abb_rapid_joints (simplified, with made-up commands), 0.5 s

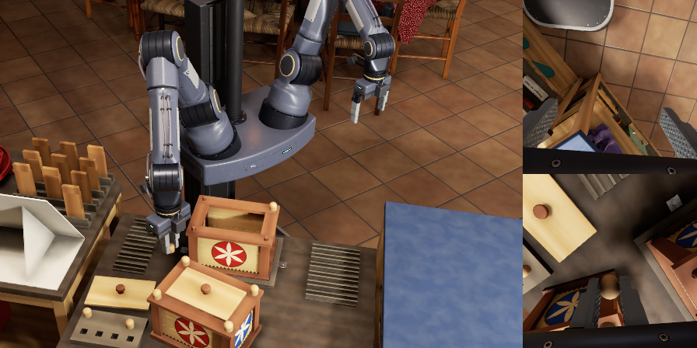R joints 34 21 -9 100 -16 46 -44, 353 -497 163, 0 0 -100, -19 98 0, 20. L joints -6 1 -1 120 -22 63 16, 332 239 282, 0 0 -100, 0 100 0, 110. Torso joints 477. Base. Camera 1396 -1118 1350, -59 52 -62, 63 77 4
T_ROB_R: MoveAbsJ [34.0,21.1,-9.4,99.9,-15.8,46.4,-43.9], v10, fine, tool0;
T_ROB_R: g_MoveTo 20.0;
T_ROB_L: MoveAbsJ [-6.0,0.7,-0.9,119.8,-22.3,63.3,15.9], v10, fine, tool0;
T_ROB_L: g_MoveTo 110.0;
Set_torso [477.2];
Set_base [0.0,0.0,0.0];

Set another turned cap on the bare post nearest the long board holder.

T_ROB_R: MoveAbsJ [14.0,19.6,-6.8,105.1,-21.5,50.4,-18.3], v300, fine, tool0;
T_ROB_R: g_MoveTo 0.0;
T_ROB_L: MoveAbsJ [-6.0,0.6,-1.0,119.8,-22.3,63.3,15.8], v10, fine, tool0;
